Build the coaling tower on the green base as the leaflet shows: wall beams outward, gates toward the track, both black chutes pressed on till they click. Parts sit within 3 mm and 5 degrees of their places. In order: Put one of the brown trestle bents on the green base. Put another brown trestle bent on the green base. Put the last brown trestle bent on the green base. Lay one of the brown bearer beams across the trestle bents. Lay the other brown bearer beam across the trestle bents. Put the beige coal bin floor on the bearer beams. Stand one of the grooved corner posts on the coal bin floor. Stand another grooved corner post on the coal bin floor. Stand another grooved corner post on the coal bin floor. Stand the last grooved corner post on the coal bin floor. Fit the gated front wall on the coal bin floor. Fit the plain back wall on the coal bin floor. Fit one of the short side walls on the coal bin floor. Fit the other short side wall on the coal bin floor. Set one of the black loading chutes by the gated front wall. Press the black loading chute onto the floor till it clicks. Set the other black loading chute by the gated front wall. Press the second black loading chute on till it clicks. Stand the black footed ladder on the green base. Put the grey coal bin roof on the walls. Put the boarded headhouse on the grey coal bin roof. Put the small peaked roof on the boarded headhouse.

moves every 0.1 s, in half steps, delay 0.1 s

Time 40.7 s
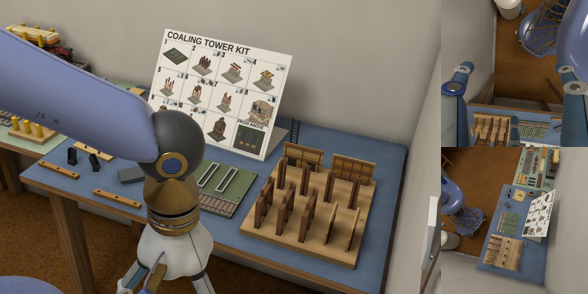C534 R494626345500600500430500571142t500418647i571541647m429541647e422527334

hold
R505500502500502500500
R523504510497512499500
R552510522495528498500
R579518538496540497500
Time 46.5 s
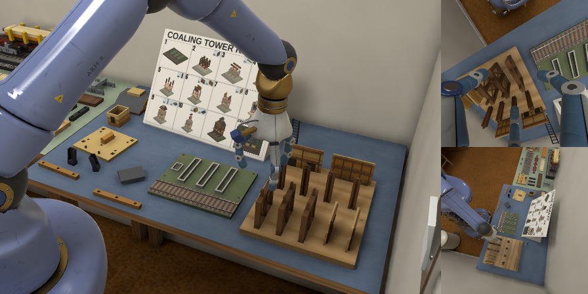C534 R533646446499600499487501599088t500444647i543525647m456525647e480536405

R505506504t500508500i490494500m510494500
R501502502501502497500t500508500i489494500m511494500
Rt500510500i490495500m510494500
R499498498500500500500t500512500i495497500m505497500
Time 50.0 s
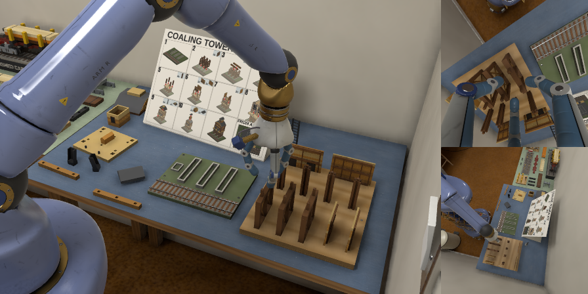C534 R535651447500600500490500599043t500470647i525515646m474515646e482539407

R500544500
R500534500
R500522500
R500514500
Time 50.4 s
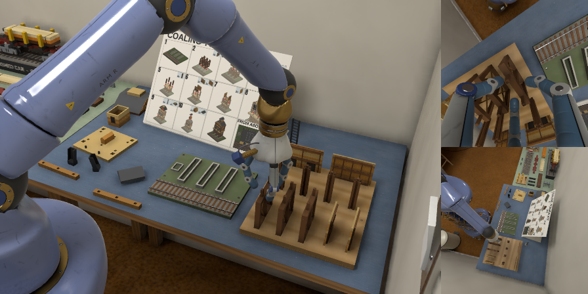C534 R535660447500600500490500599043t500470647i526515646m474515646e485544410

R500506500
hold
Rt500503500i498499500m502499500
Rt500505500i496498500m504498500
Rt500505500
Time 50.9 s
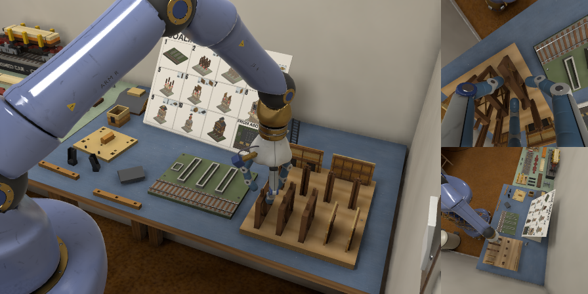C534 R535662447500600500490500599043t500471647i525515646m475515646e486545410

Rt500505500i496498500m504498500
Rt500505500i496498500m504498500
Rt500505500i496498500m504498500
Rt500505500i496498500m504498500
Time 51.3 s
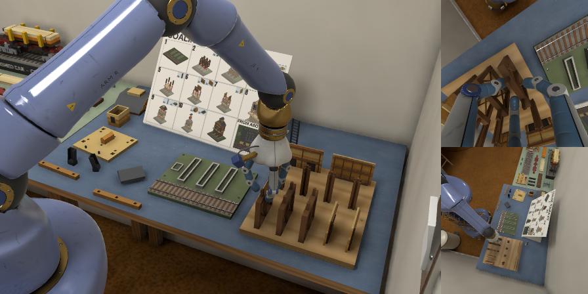C534 R535662447500600500490500599031t500477647i521512646m479512646e486545410

Rt500505500i496497500m504497500
Rt500505500i496497500m504497500
Rt500505500i496497500m504497500
Rt500505500i496498500m504498500
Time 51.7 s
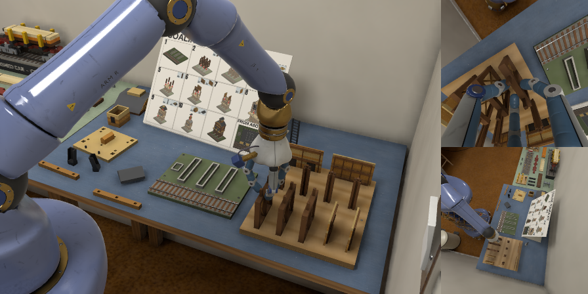C534 R535662447500600500490500599020t500483647i516509647m484509647e486545410

Rt500501500i500500499m504498500
Ri500500499m505498500
Rm505497500
Rm505497500
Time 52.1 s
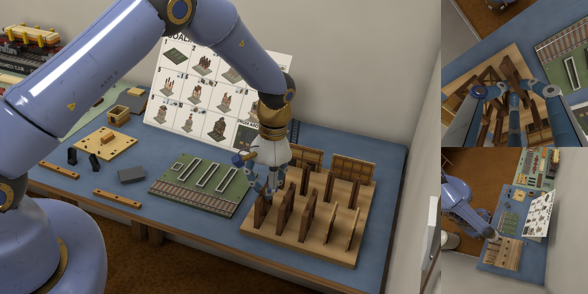C534 R535661447500600500490500599016t500485647i516510647m487507647e486545410

Rt500502499m502499499
Rt500505498i495497498m505498497
Rt500507497i491495496m508496495
R500498500
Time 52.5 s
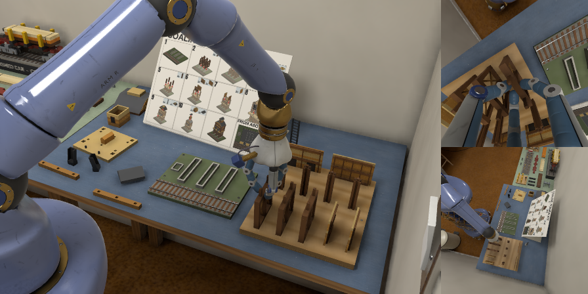C534 R535662447500600500490500599013t500487646i517510647m490505647e486545410

R500486500t500505498
R500472500m505500497
R499472498m505500498
R500480500i492495496
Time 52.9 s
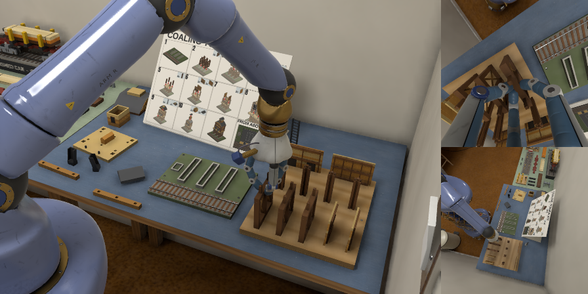C534 R535659448500600500490500599009t500489646i516509647m492502645e485544409

Ri492494496
R500496500m505501498
hold
hold
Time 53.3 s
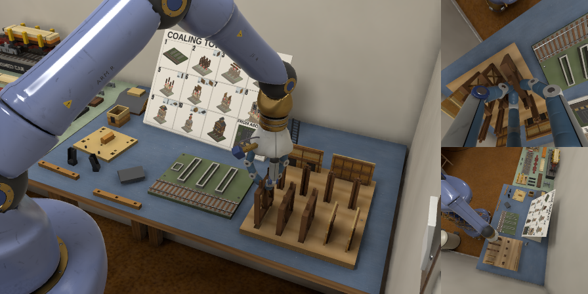C534 R535656448500600500490500599009t500490645i516509647m492503645e484542409

hold
R488496511
R474490523
R452482543
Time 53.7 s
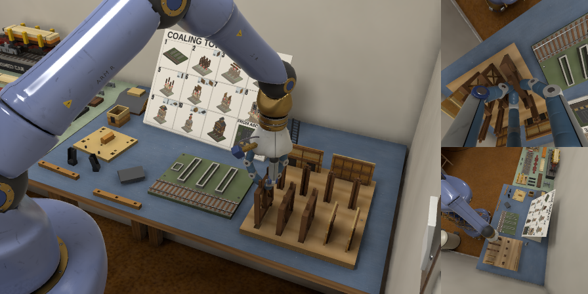C534 R534656448500600500490500599009t500490645i516509647m492503645e483542409

R435478561501500502500
R419480574502498504500
R413486579503498505500i492494496m505502499
R410492583503498505500
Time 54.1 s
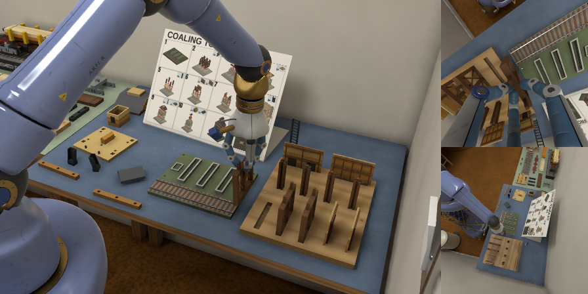C534 R520652461499600501489499599009t500490645i516509647m492503645e476539414

R410496583503498505500
R411504580502496504500i492495496m505498497
R419510574502498504500
R436512558504498503500
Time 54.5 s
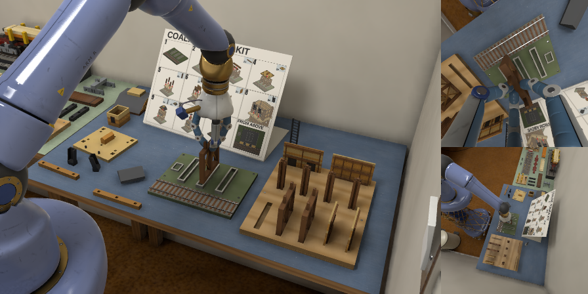C534 R501651480496600502487497599009t500490645i516509647m492503645e468541422

R452512543
R471508526
R483508516
hold
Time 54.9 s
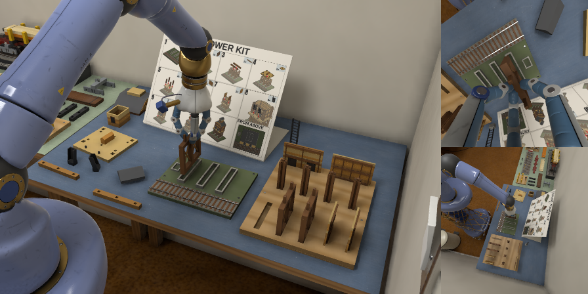C534 R490654490495600503486496599008t500490645i516509647m492502645e463545428

R498500501
hold
hold
hold
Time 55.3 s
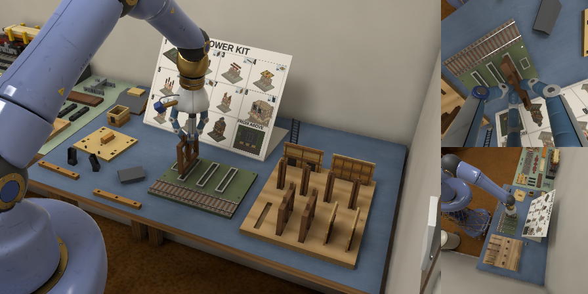C534 R489654491495600504486496599008t500490645i516509647m492502645e463545428

Rm505500498
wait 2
R502502499
R503506501498500501500
R503508501
R503510501496502502500
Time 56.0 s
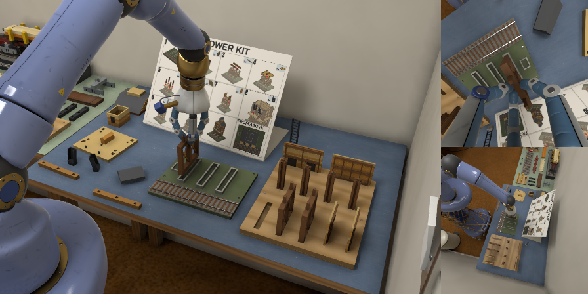C534 R489655491495600503486496599008t500490645i516509647m492502645e463546429

R503510501
R503508501
R500506500
R499506498
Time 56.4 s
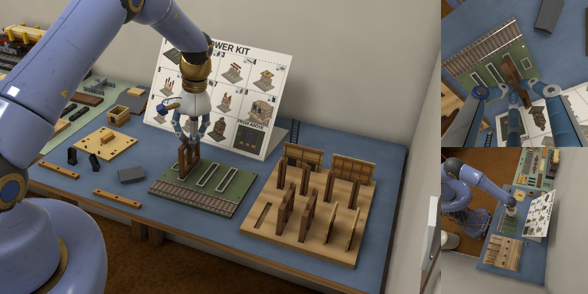C534 R490657491494600502487498599008t500490645i516509647m492502645e464548430

R500508500
R500508500
R500508500
R500508500i492494496m505501498
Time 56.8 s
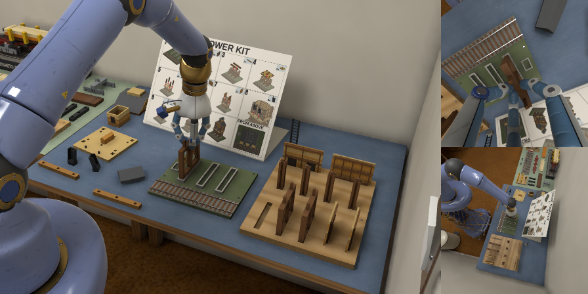C534 R490659491494600501487498599008t500490645i516509647m492502645e464549430

R500506500
hold
hold
R500502500i494496497m504501498
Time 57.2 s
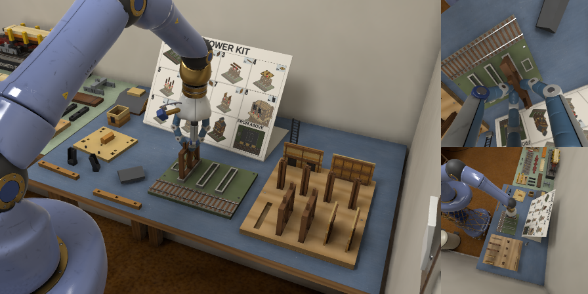C534 R490660491494600502487498599008t500490645i516509647m493503645e464550431

Rt500501499i498499499m501500499
Rt500499500i501500500m499500500
Rt500498500i501500500m499501500
Rt500498500i501501500m498501500
Rt500497500i502501500m497502500
Rt500493501i505503500m493505501
Rt500487501i509505500m487509502
Rt500487501i508505500m487509502
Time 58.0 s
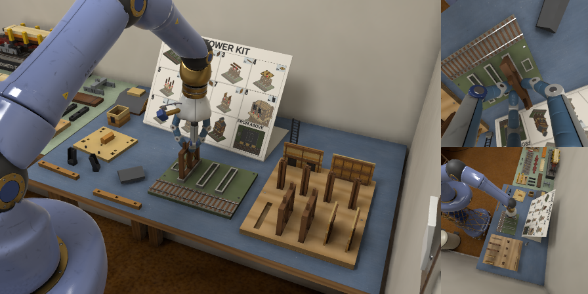C534 R490661491494600502487498599016t500486646i520511647m489504645e465550431

Ri504503500
Ri500500499
Rt500498500i498499500m498502500
R502496499
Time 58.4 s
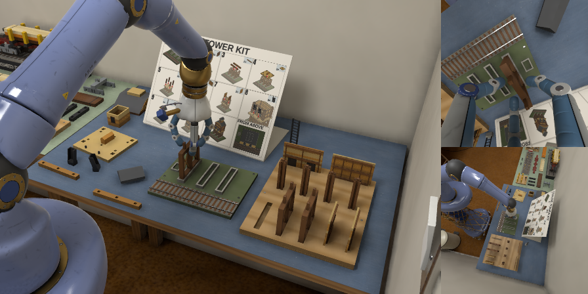C534 R490661491494600502487498599040t500473647i526515647m477513647e465550431

R502482499
R502464499
R504442498
R511428492
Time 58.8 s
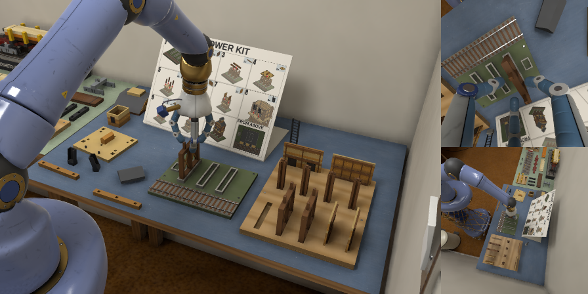C534 R490657491494600502487497599040t500472647i525514647m476514647e464548430

R540436468
R571456442
R588478427
R593496422
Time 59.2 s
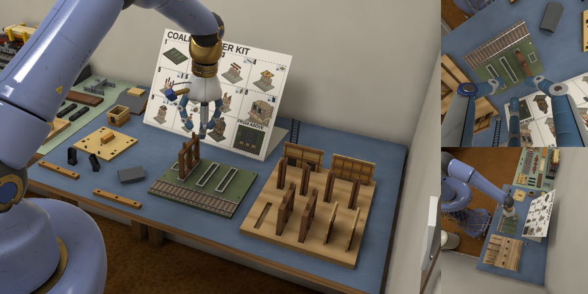C534 R499644484494600502487497599040t500472646i525514647m476514647e466540422

R594506421499500498500
R594508421497502495500t500498500i501501500m498501500
R593512420496502493500e530502475
R593514420498502492500
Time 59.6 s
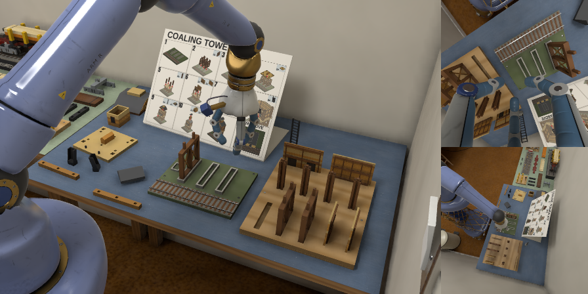C534 R519644466495600501488498599041t500472646i525514647m476514647e476538414

R591512423499502494500
R586512428498502496500
R569510442
R548506459
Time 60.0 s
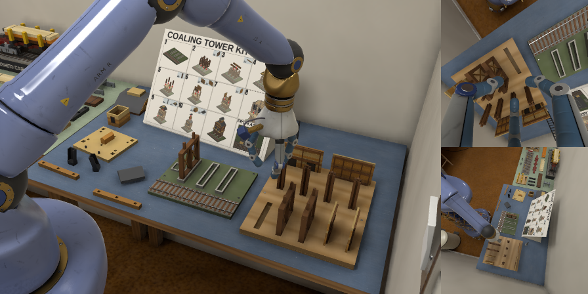C534 R539647449499600500489500599044t500470647i526515647m474515647e484541407

R532504474
R518504486
R508502494
hold
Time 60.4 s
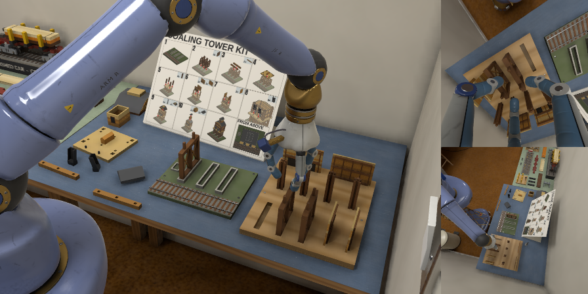C534 R547648442499600500489500599044t500470647i526515647m474515647e488543404

hold
hold
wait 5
R499498503
hold
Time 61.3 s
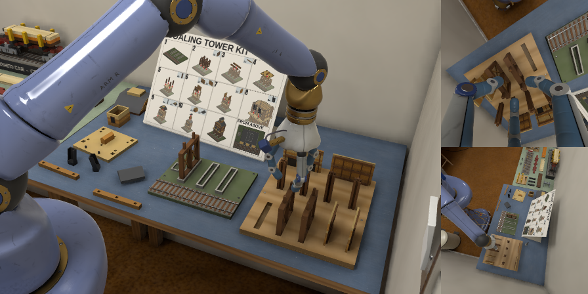C534 R547648442499600500489500599044t500470647i526515647m474515647e488543404

hold
hold
R497512499502500499500
R497526499
R498538501
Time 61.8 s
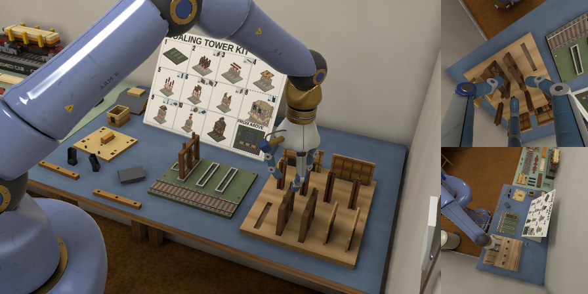C534 R547649442500600500489500599044t500470647i526515647m474515647e488543405

R498546501499502498500
R498540501
R500530500
R500520500
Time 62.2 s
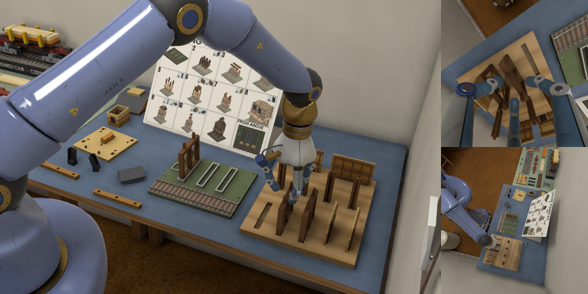C534 R546658442500600500490500600044t500470647i526515647m474515647e490548406

R500514500
R500506500
hold
Rt500503500i497498500m503499500
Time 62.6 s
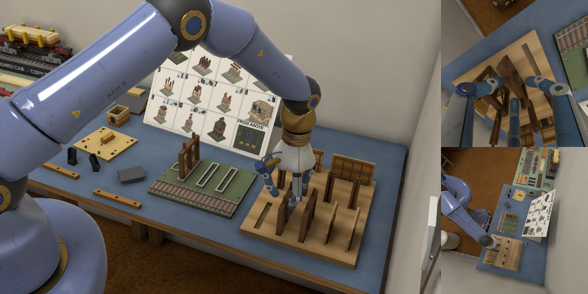C534 R546662442500600500490500600044t500470647i526515647m474515647e491550407

Rt500505500i495497500m504497500
Rm504497500
Rt500505500i495497500m504497500
Rt500505500i495497500m505498500
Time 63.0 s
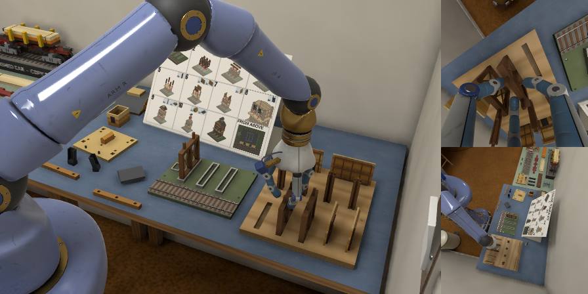C534 R546661442500600500490500600034t500475646i521513647m478512647e491550407

Rt500505500i495497500m505498500
Rt500505500i495497500m505498500
Rt500505500i495497500m505497500
Rt500505500i495497500m505497500
